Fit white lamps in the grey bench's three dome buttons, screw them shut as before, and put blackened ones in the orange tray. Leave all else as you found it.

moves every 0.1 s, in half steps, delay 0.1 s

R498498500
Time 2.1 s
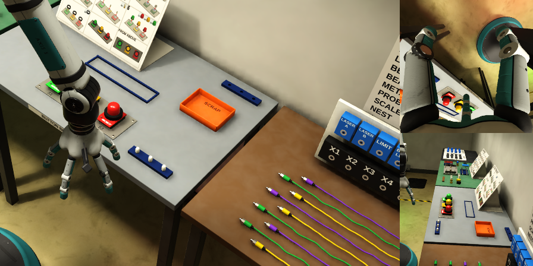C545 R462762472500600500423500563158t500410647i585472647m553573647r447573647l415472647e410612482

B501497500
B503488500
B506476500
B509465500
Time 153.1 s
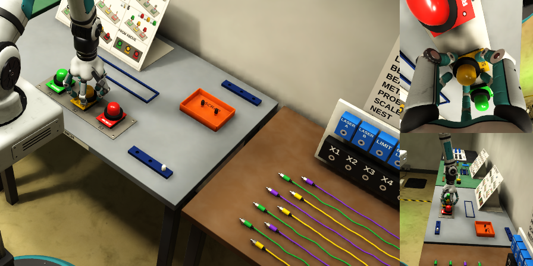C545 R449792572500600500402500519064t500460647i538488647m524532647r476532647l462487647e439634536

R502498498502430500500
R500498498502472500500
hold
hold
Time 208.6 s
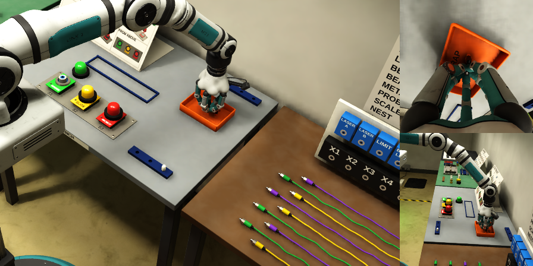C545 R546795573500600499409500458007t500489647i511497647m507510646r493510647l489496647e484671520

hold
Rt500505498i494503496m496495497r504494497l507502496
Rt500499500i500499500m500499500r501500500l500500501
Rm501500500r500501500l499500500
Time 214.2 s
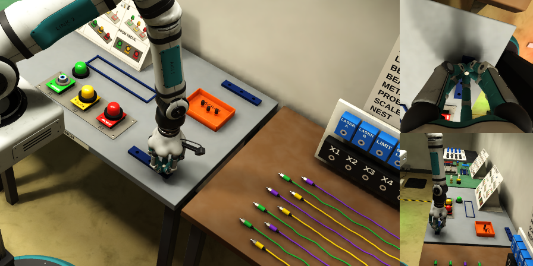C545 R513795507500600499402500478006t500489646i511496647m507510646r494509647l490497647e487635495

R496436500r517476478l527509479
R486418510
R472418526
R450446548
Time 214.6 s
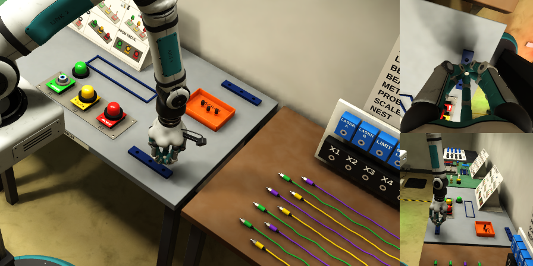C545 R512784508500600500402500478006t500489646i511496646m507509646r494508646l490497646e481625493

R430480566
R422498574
R422500572
R422498572
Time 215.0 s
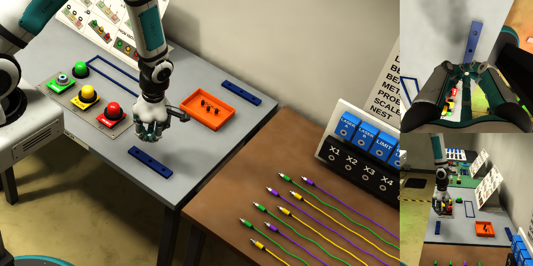C545 R497777523500600499402500478006t500489646i511496646m507509646r494508646l490497646e468618504

R420498572
R422498572
R424498572502502502500
R424498574
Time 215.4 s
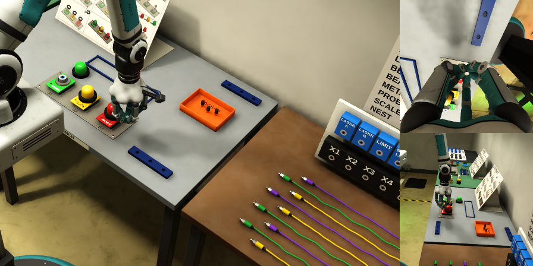C545 R479777539501600499402500478006t500489646i511496646m507509646r494508646l490497646e457618514

R422498572
R422500572
R424500572
R424498572
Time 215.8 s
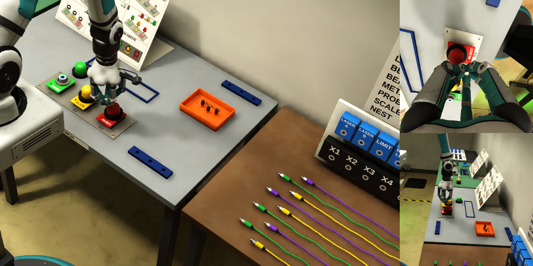C545 R462777555500600499402500479006t500489646i511496646m507509646r494508646l490497646e444619523

R424498572
R424498572
R424498572
R424498570
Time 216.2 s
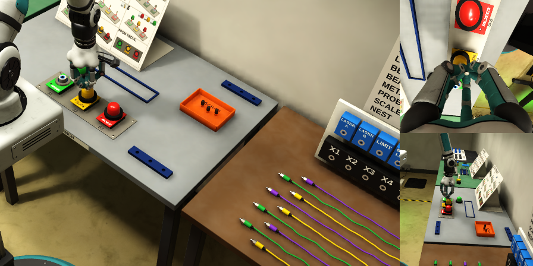C545 R445777571500600499402500479006t500489646i511496646m507509646r494508646l490497646e433623530

R426500570
R434512560
R448524548
R470534528
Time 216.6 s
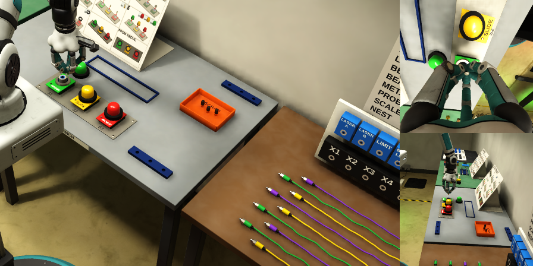C545 R431778585500600499402500479006t500489646i511496646m507509646r494508646l490497646e425627534

R488534510
R496520498502502500500
R500504496
hold
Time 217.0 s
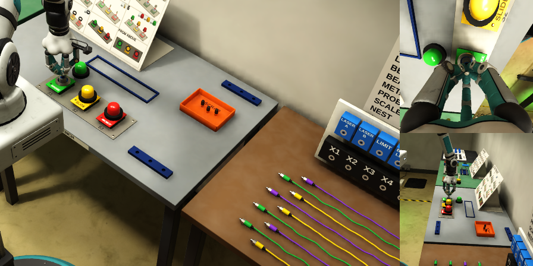C545 R427785589500600499402500479006t500489646i511496646m507509646r494508646l490497646e423633539

Ri472510478l527508479
hold
hold
hold
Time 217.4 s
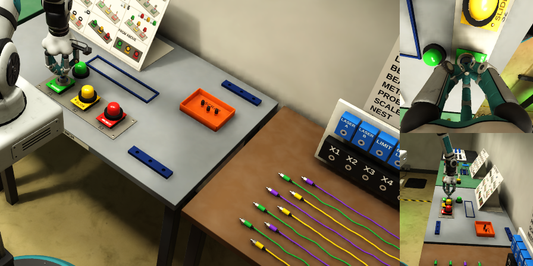C545 R427785589500600500402500480006t500489646i511496646m507509646r494508646l490497646e423633539

R502498496
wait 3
R500500498
R500502498
R500504498
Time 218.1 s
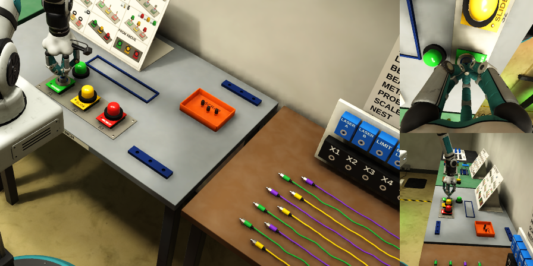C545 R427785588500600500402500480006t500489646i511496646m507509646r494508646l490497646e423633539

R500506498
R500506498
R500504496
R500502496
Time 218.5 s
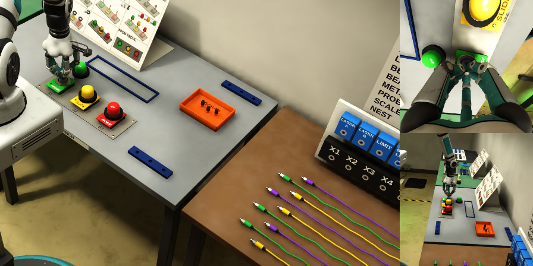C545 R427787589500600500402500480006t500489646i511496646m507509646r494508646l490497646e423634539

hold
hold
hold
R500504498t500510494i485506490m491488491r509487491l514505491
R500510498t500501500i499500500m500499500r500499500l501500500
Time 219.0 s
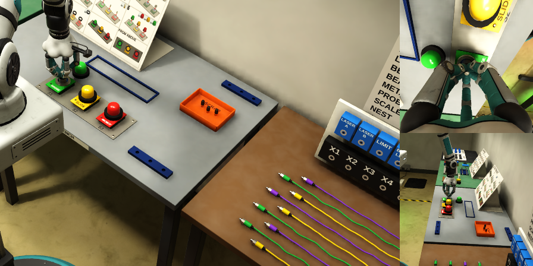C545 R427787589500600500402500480006t500489646i511496646m507509646r494508647l490497646e423635540

Rt500499500i501500500m500501500r500501500l499500500
Rr500500499
Rt500500499i500500499m500500499r500500499l500500499
R500500498t500499499i501500499m500500499r500500499l500500499
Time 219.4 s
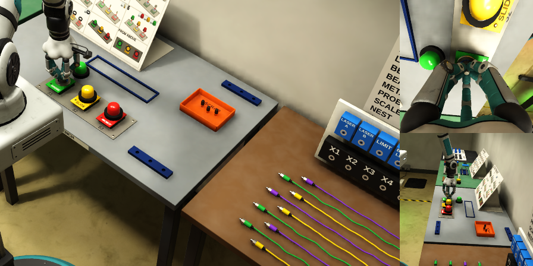C545 R427789589500600500402500480010t500487646i513496647m508511646r493510647l488496647e423636540

R500500498500502500500t500495499i505498499m503504499r497504499l496498499
Rt500490500i509497500m506508500r493509499l490496500
Rt500488501i511496500m507510501r492511500l486496500
R502496496t500488501i511497501m507510501r492510501l487496501
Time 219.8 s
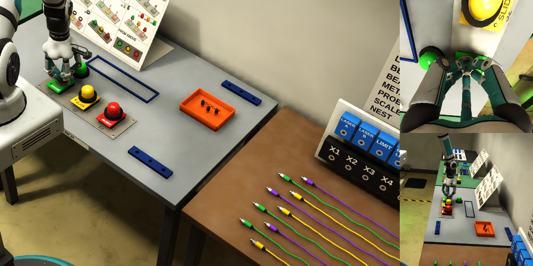C545 R427789589500600500402500481028t500477646i521493646m513517646r487517646l480493646e423636541

R502490496t500489501i510497501m507509501r493509501l489497501
R500484498t500489500i510497500m507509500r494509500l490497500
R500480498t500493500i508497500m505507500r495507500l492497500
R500476498l495498500
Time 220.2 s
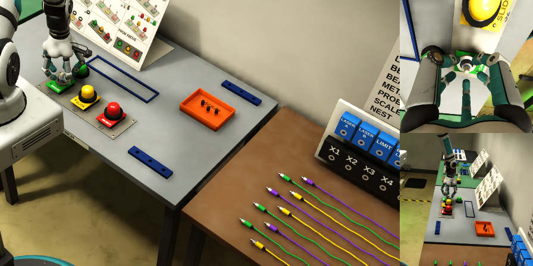C545 R427787589500600500402500480051t500465646i531490646m520527646r480527646l469490646e423635540

R504472502500492500500
R506472508500484500500
R512478514500474500500
R516482520500468500500
